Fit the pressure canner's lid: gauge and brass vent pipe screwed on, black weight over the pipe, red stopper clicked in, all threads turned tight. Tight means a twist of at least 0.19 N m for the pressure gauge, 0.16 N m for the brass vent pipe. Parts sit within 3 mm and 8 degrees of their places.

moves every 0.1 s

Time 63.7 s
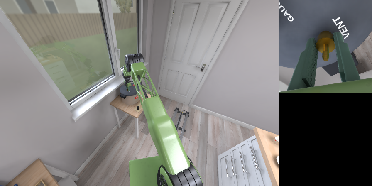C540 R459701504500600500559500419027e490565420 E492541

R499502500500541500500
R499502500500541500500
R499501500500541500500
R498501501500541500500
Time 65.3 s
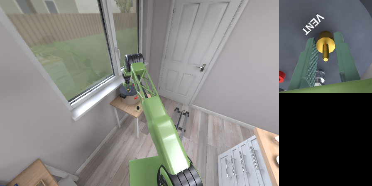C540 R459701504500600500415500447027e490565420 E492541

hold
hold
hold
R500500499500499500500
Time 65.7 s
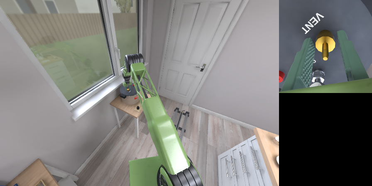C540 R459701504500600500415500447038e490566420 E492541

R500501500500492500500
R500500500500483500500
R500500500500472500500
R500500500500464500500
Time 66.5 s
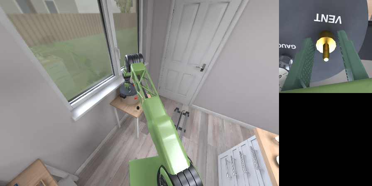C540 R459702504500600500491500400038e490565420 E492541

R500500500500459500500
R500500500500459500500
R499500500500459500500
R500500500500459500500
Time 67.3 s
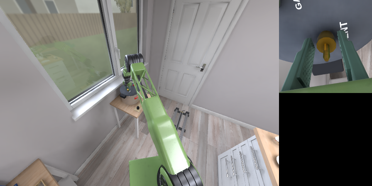C540 R459702504500600500591500459038e489565420 E492541

R500500500500459500500
R500500500500460500500
R500500500500460500500
R500500500499459500500
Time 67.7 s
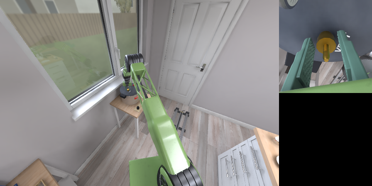C540 R459702504500600500599500510038e489565420 E492541

R500500500499459500500
R500500500500459501500
R500500500500459501500
R500500500500459500500
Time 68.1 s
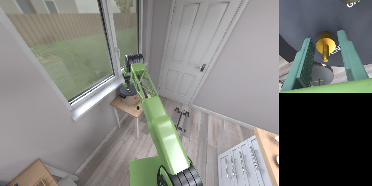C540 R459702504500600499575501566038e490566420 E492541

R500500500500459500500
R500500500500459500500
R500500500500459500500
R500500500500459500500
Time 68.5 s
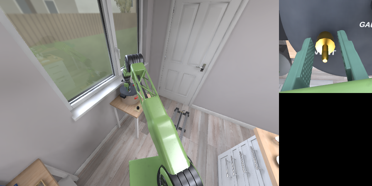C540 R459702504500600499516501599038e490566420 E492541

R500500500500459500500
R500500500500459501500
R500500500500459501500
R501500500500459500500
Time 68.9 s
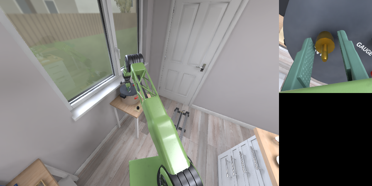C540 R459701504500600499456500590038e490566420 E492541

R500500500501459500500
R499500500500460500500
R500500500500460500500
R500500500500459500500
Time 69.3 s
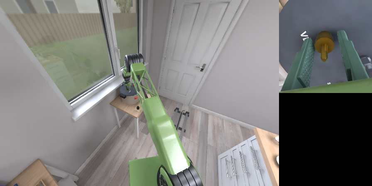C540 R459702504500600500413500549038e490566420 E492541

R500500500500459500500
R500500500500460500500
R500500500500468501500
R500499500500478501500
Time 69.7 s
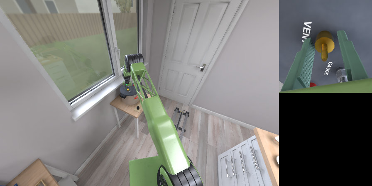C540 R459701504500600500400500499038e490565420 E492541

R500498500500488500500
hold
R500500500
hold
R500500500500500500462
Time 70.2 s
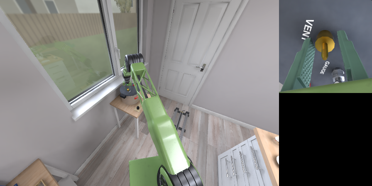C540 R459701504500600500400500492038e490565420 E492541

R500500500
hold
hold
hold
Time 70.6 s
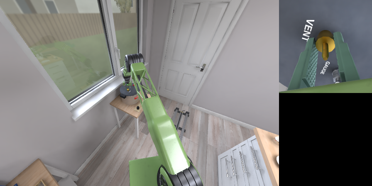C540 R459701504500600500400500492027e490565420 E492541

hold
R500500500500502500500
R500500500500508500500
R499500500500517500500
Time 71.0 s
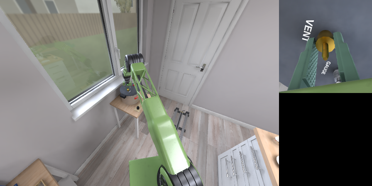C540 R459701504500600500400500497026e490565420 E492541

R499500500500528500500
R499500500500536500500
R500500500500540500500
R499500500500541500500
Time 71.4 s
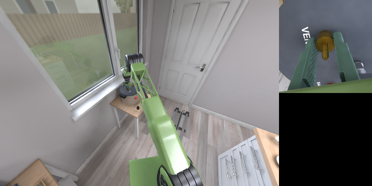C540 R459701504500600500410500544026e490565420 E492541

R499500500500542500500
R499499500500542500500
R499499500500541500500
R499499500500541500500
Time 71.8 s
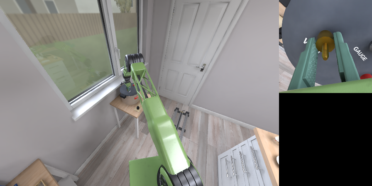C540 R459701504500600500452500588026e490565420 E492541

R499499500500541499500
R499499500500541499500
R499499500500541500500
R499499501500541501500
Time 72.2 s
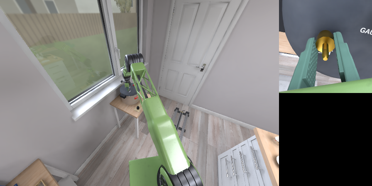C540 R459701504500600500511500599026e490565420 E492541

R499499501500541500500
R499499501500542500500
R498499501500542500500
R499499501500541500500
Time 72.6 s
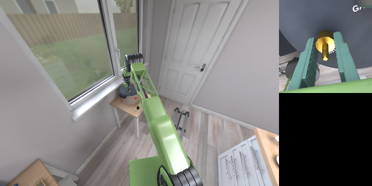C540 R459701504501600500567500574026e489565420 E492541

R499499501500541500500
R499499501500541500500
R499499501500541500500
R499499501501541500500
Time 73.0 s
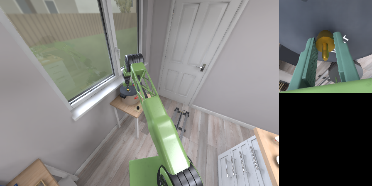C540 R459701504500600499597500523026e490565420 E492541

R499499501501541500500
R499499501500541500500
R499499501500542500500
R500499501500542500500
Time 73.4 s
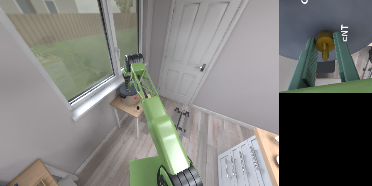C540 R459701504500600499593500463026e490565420 E492541

R500499501500541500500
R500499501500541499500
R500499501500541499500
R500499501500541500500
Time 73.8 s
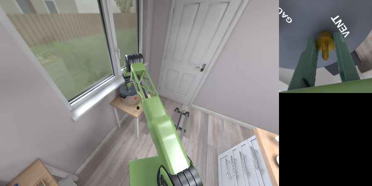C540 R459701504500600500554500416026e490565420 E492541

R500499501500541500500
R500499501500541500500
R500499501500541500500
R500499501500541499500
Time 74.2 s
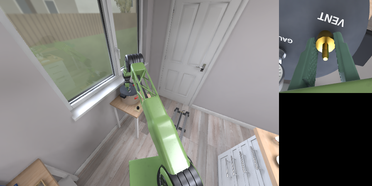C540 R459702504500600500496500400026e490565420 E492541

R500499501500542499500
R500499501500542500500
R500499500500541500500
R500499500500539500500
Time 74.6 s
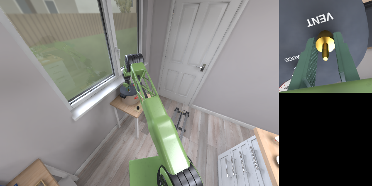C540 R459702504500600500439500421026e490565420 E492541

R500499500500532500500
R500499500500523500500
R500499500500512500500
R500499500500504500500
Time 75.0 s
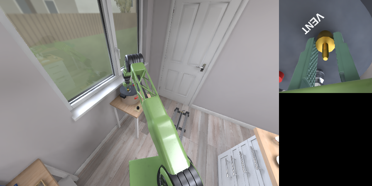C540 R459702504500600500415500447026e490565420 E492541

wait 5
R499498500
hold
hold
R500498500500500500511
hold
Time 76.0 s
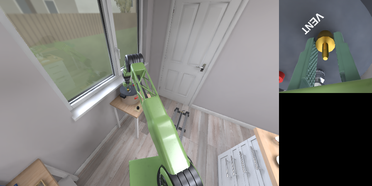C540 R459701504500600500415500447032e490565420 E492541

hold
hold
R500501500500496500500
R500500500500488500500
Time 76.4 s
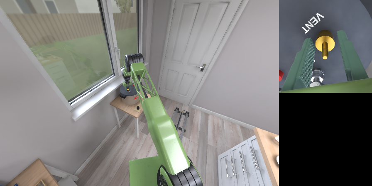C540 R459701504500600500418500443038e490565420 E492541

R500500500500478500500
R500500500500467500500
R500500500500461500500
R500500500500459500500
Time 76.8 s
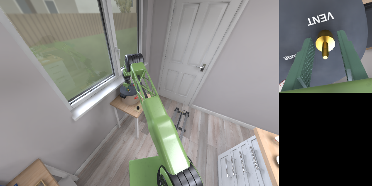C540 R459701504500600500455500411038e490565420 E492541

R500500500500459500500
R500500500500459500500
R500500500500459501500
R500500500500459501500
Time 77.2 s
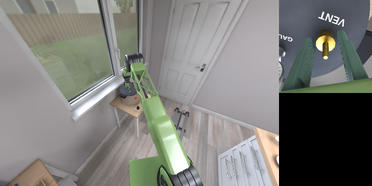C540 R459701504500600500515500401038e490565420 E492541

R500500500500459500500
R500500500500459500500
R500500500500459500500
R500500500500460500500
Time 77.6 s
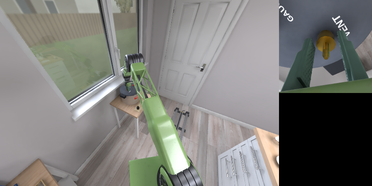C540 R459701504500600500569500428038e490565420 E492541

R500500500500460500500
R500500500500459500500
R500500500500459500500
R500500500500459500500
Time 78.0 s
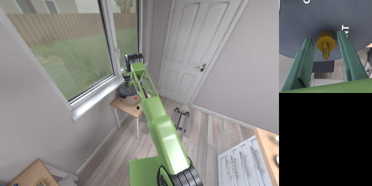C540 R459701504500600500598500480038e490565420 E492541

R500500500500459500500
R500500500500459500500
R500500500500459500500
R500500500500459500500
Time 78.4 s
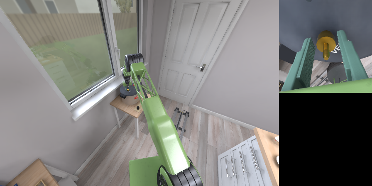C540 R459701504500600500592500540038e490565420 E492541

R500500500500459500500
R500500500500459500500
R500500500500459500500
R500500500500459500500
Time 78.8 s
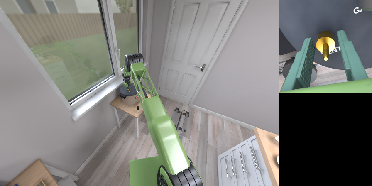C540 R459701504500600500552500586038e490565420 E492541

R500500500500459500500
R500500500500459500500
R500500500500459500500
R500500500500460500500
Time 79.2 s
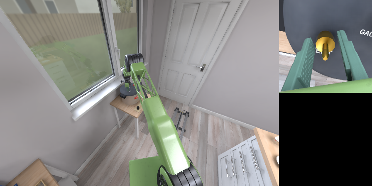C540 R459701504500600500493500600038e490565420 E492541

R500500500500460500500
R500500500500459500500
R500500500500459500500
R500500500500459500500
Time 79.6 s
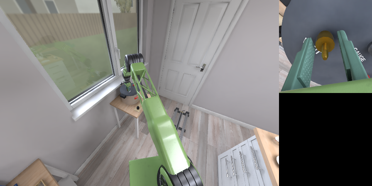C540 R459701504500600500437500578038e489565420 E492541

R500500500500459500500
R500500500500459500500
R500500500500459500500
R500500500500459500500
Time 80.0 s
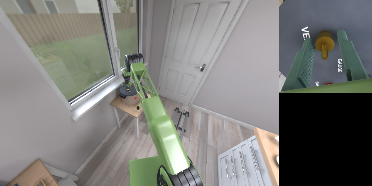C540 R459701504500600500404500527038e489565420 E492541

R500500500500464500500
R500500500500473500500
R500500500499483500500
hold
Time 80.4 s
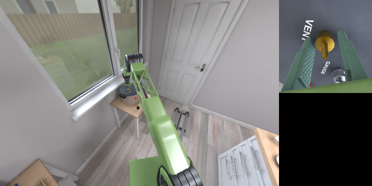C540 R459701504500600499400500492038e489565420 E492541

R501500500500498500500
hold
R500500500
R499501500500501500462
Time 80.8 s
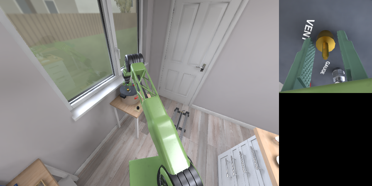C540 R459701504500600500400500492038e490565420 E492541

R500500500
hold
hold
hold
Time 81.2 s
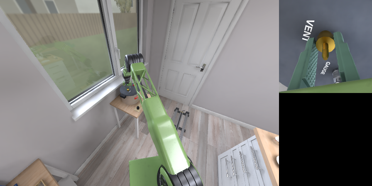C540 R459701504500600500400500492027e490565420 E492541

hold
R500499500500504501500
R500499500500512500500
R500499500500522500500
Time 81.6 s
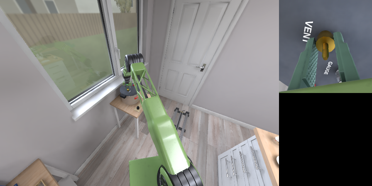C540 R459701504500600499400500504027e490565420 E492541

R500499500500532500500
R500499500500539500500
R500499500500541500500
R500499500500541500500
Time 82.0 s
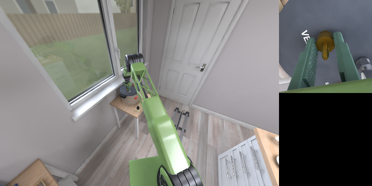C540 R459701504500600499418500558027e490565420 E492541

R500499500500541500500
R500499500500541500500
R500499500500541500500
R500499500500541499500
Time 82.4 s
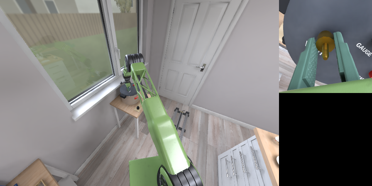C540 R459701504500600500467500594027e490565420 E492541

R500499500500541499500
R500499500500541500500
R500499500500541500500
R500499500500541500500
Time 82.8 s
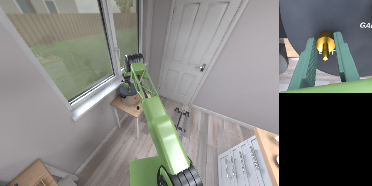C540 R459701504500600500527500596027e490565420 E492541

R500499500500541500500
R500499500500541500500
R500499500500541500500
R500499500500541500500
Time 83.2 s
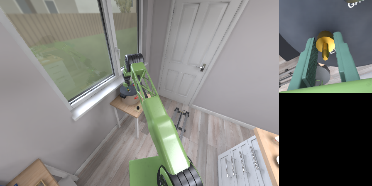C540 R459701504500600500577500563027e490565420 E492541

R500499500500541500500
R500499500500541500500
R500499500500541500500
R500499500500541500500
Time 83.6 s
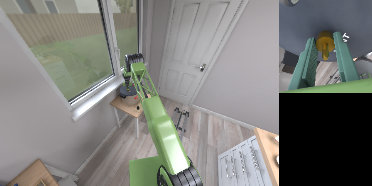C540 R459702504500600500600500507027e490565420 E492541

R500499500500541500500
R500499500500541500500
R500499500500541500500
R500499500500541500500
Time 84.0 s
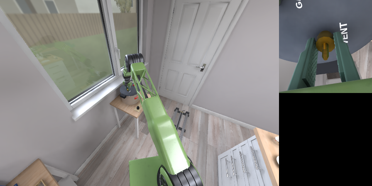C540 R459702504500600500586500449027e490565420 E492541

R500499500500541500500
R500499500499541500500
R500499500499541500500
R500499500500541499500
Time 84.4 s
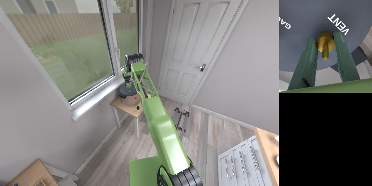C540 R459702504500600500541500409027e490565420 E492541

R500499500500541499500
R500499500500541500500
R500499500500541500500
R500499500500541500500
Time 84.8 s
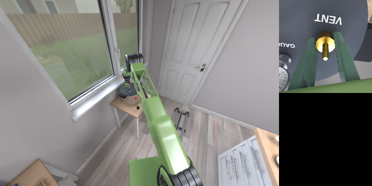C540 R459702504500600500481500402027e490565420 E492541

R500498500500541500500
R500498500500541500500
R500498500500541500500
R500499500500536500500
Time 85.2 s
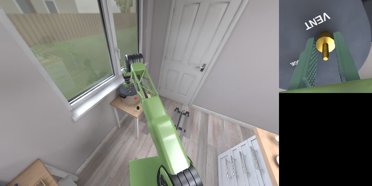C540 R459702504500600500428500430027e490565420 E492541

R500499500500527500500
R500499500500517500500
R500499500500508500500
hold
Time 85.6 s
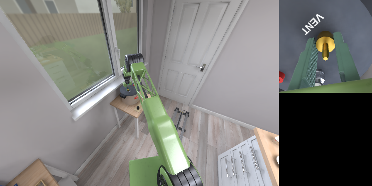C540 R459702504500600500415500447027e490565420 E492541

hold
R500499500500500500511
hold
hold
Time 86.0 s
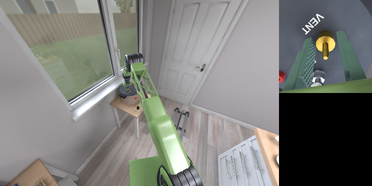C540 R459701504500600500415500447038e490565420 E492541

hold
R500501500500498500500
R500500500500492500500
R500500500500483500500
